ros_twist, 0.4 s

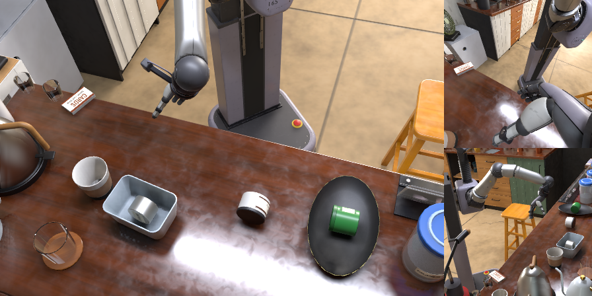R 377 -452 204, -12 -62 -78, -67 63 -39, 81, tips 13 -8 104, 18 87 105, 3 87 105, -11 88 102. Camera 1085 -567 1024, -54 18 -82, 42 90 -7

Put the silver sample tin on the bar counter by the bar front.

twist: {linear: {x: 0.071, y: -0.067, z: -0.019}, angular: {x: 0.09, y: -0.44, z: -0.59}}
gripper: {position: 0.081}
thumb: {thumb_x: 0.000, thumb_y: 0.000, thumb_z: 0.000}
index: {index_x: 0.000, index_y: 0.000, index_z: 0.000}
middle: {middle_x: 0.000, middle_y: 0.000, middle_z: 0.000}
ring: {ring_x: 0.000, ring_y: 0.000, ring_z: 0.000}
